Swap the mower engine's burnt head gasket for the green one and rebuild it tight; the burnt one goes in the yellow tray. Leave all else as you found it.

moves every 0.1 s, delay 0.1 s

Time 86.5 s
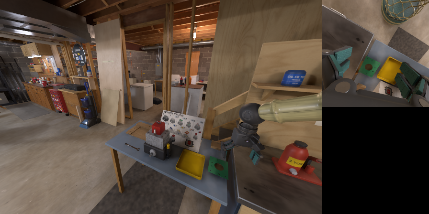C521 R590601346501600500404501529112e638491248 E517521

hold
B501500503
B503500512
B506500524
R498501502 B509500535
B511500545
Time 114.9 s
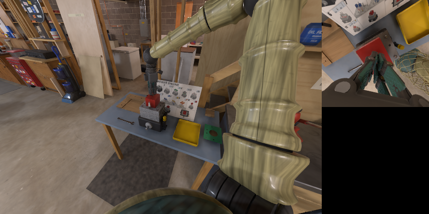C538 R484592413500600501537501407004e570482346 E468538

hold
R499499498500504500534
R500499500499525500500
R500500500499547500500
R498499499500557499500e465475480
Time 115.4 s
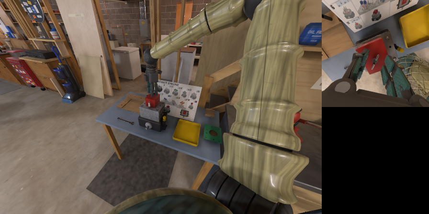C538 R484592413499600500540500408055e569481346 E468538

R498498498500559499500
R500499500500559500500
R501499501500558500500
R500499500500558500500
R499499499500558499500
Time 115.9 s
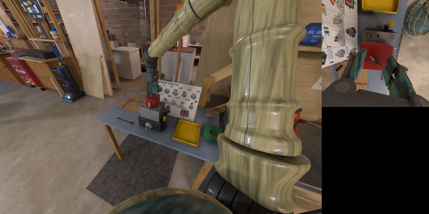C538 R484592413500600500436500423054e548469334 E468538

R499499499500558499500e451490478
R499500500500558500500
R500500500500559500500
R500499500500554500500
R499499500500533500500
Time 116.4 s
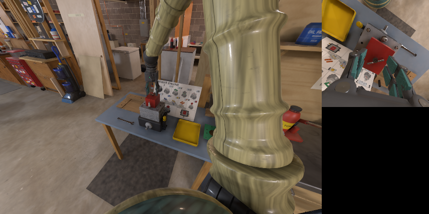C538 R484592413500600500403500525054e520464323 E468538

hold
R502500500500501500500
hold
R499499499500504499478
R499500499500525499500
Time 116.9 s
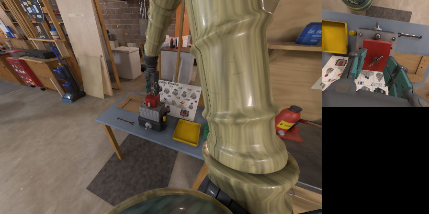C538 R484592413500600501415500552054e513464320 E468538

R499501499500542500460
R499500499500531500467
R499499500500511500500
hold
R500499500500496500500
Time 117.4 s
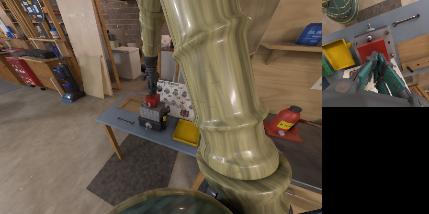C538 R484592413501600500446500584004e502466316 E468538

R500499500500475500500e526495508
R500499500500452500500
R501499500500442501500
R500499500500441501500
R500499500500441500500
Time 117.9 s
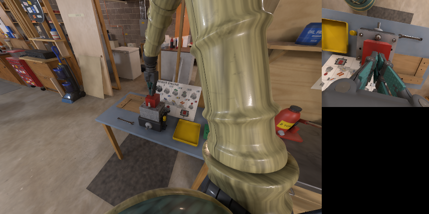C538 R484592413501600500408501539003e516464321 E468538

R500499500500441501500
R500499500500441501500
R499499500500441501500e553513524
R499499500500442501500
R499499500499442501500
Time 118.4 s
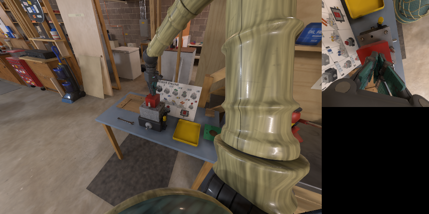C538 R484592413501600501425501434003e543467332 E468538

R499499500499441501500
R499499500500441501500
R499499499500441500500e540527523
R499500499500446500500
R499500499500467501500
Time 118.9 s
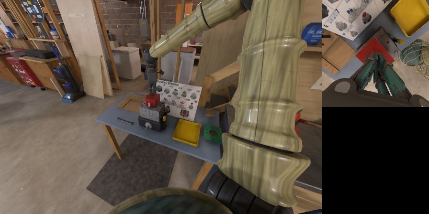C538 R484591413500600501527501404003e567479344 E468538

R499500499500488500500
R499499498500498500500
hold
R499498499
R499489499
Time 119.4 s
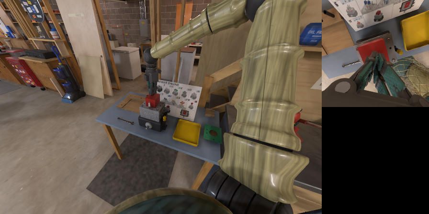C538 R484592413500600501555501416003e572483347 E468538

R495480500500502500500
R481480505500509500500
R466488512500517500500
R456504517500521499500
R454518517500521500500
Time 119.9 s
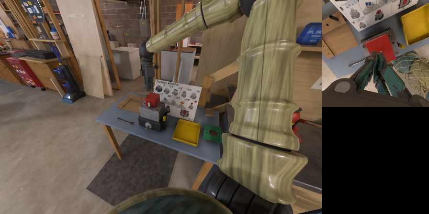C538 R476584416499600501543501410003e564480347 E468538

R460531515500520500500
R466539512500518500500e456516518
R469544511501516501500
R471547511501515501500
R472547510501514501500
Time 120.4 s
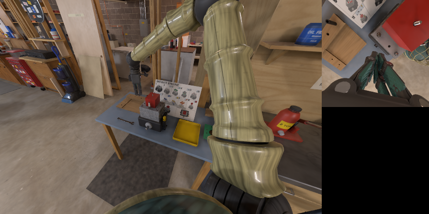C538 R455601423500600500508500400003e536487355 E468538

R473547510501514500500
R474548510501513500500
R475549510501513500500
R476549509501513501500
R476549509501512501500
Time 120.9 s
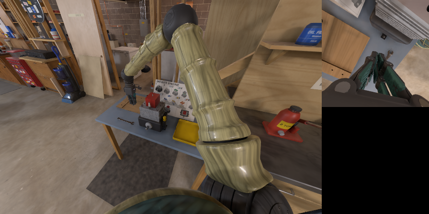C538 R440628429501600500482500402003e514501363 E468538

R477550509501512500500
R479549508501511500500e472538511
R486542505501507501500
R495532503
R500517501500501500500
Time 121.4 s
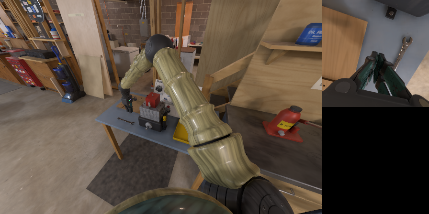C538 R428653433500600500463500407003e498521369 E468538

hold
hold
R500499499
hold
hold
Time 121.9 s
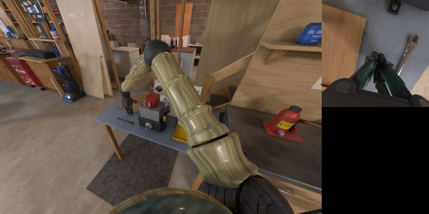C538 R428658434500600500463500407003e496524370 E468538

R500501500
R500502500
R500504500
R500505500
R500505500
R500504499
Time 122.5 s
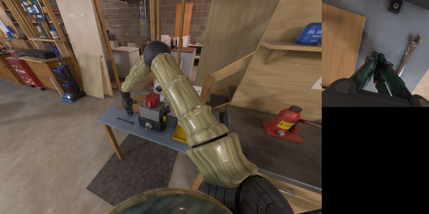C538 R428660434500600500463500407003e496525370 E468538

R500500499
hold
hold
hold
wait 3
R500500500500500500516
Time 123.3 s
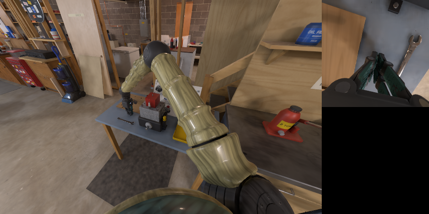C538 R428660434500600500463500407003e496525370 E468538

hold
hold
hold
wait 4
R500499499
hold
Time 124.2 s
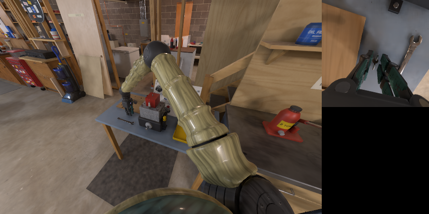C538 R428660434500600500463500407022e496525370 E468538

hold
hold
R505479498500504500540
R511457496500509500540
R518445493501514501540
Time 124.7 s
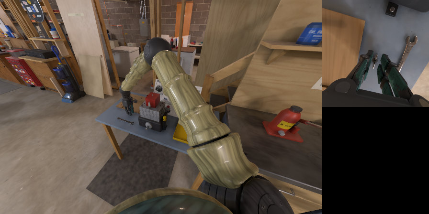C538 R429657433500600500460500408022e497522369 E468538

R523446490500518500540
R525447491499520500537
R525447491499521500500
R526445490500521500500
R526445490500521499500
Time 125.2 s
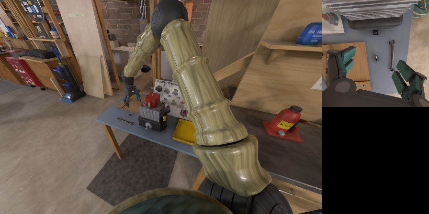C538 R442624428499600501429500429100e506497357 E468538

R525446490499521499500e518464472
R526447490499521499500
R532452489499524500500
R537458486499528500500
R542471484500533499500
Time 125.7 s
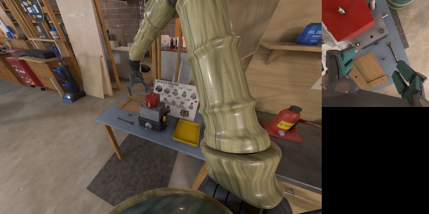C538 R458597423499600501406500466100e516477341 E468538

R546484483500538499500
R550491482499541500500
R549493482499540500500
R532495489499525499500
R510498496500509499500
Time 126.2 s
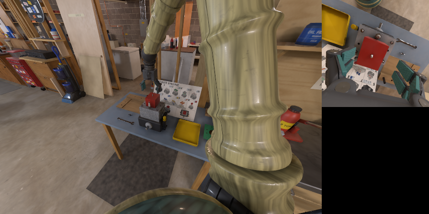C538 R481589414499600501405499530100e519463322 E468538

hold
hold
R500518500500500499496
R500536500
R499541501
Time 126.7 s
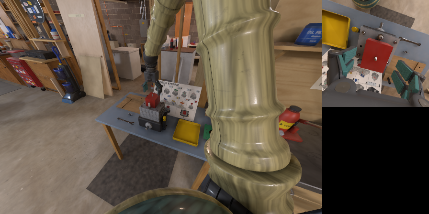C538 R484594413501600501407500538096e517464322 E468538

R499533501
R500518498
R500504498500500500476
hold
hold
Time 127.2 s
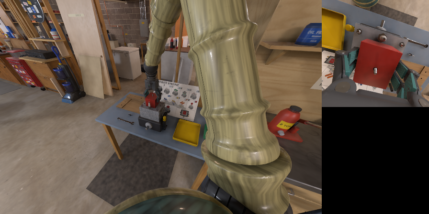C538 R484606413501600501407501538076e514468328 E468538

hold
hold
R500500500500500500495
hold
hold
R500482500
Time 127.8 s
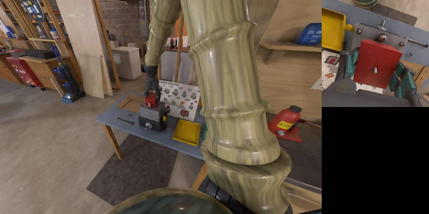C538 R484606413501600501407501538076e514468328 E468538

R500463500e512487483
R500453499e513485479
R499455499
R494457502
R486462505
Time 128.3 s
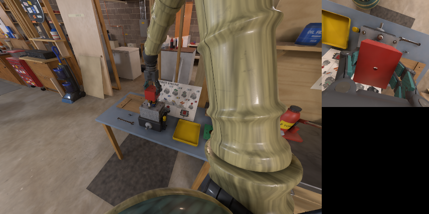C538 R484588413501600501407500538076e518463320 E468538

R469479509
R453499514
R448518517
R451529516
R456535514
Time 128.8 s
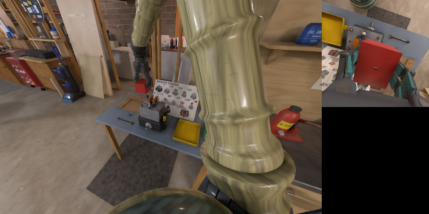C538 R468580418502600500407501538076e508467322 E468538

R458537512
R458539512
R458539513
R458539514
R458538513
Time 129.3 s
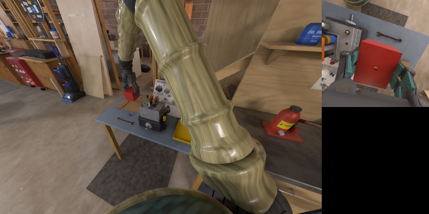C538 R444600425502600500407502538076e490483334 E468538

R458539513
R459539513
R459539513
R458538514
R458539514
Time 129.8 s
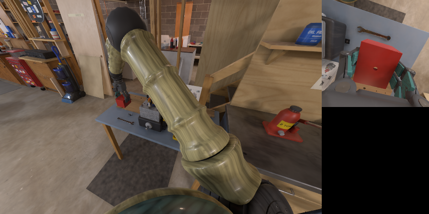C538 R419623433502600500407502538076e473506345 E468538

R459539513501500500500
R461540512
R466539511
R479536508
R492530504
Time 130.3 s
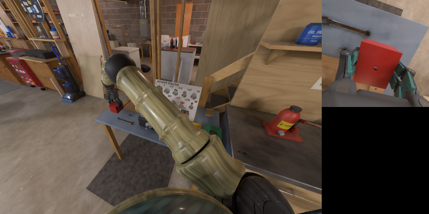C538 R397645440502600500407502538076e461536353 E468538

R499516501
R501504500
hold
hold
hold
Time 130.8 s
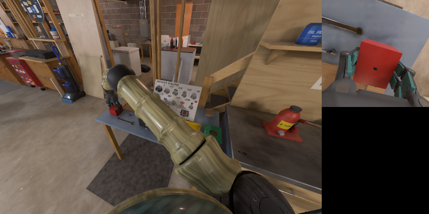C538 R394653441501600501407501538076e459543354 E468538

R501501500
R500502500
R500504500
R500504500
R500504499
R500499499
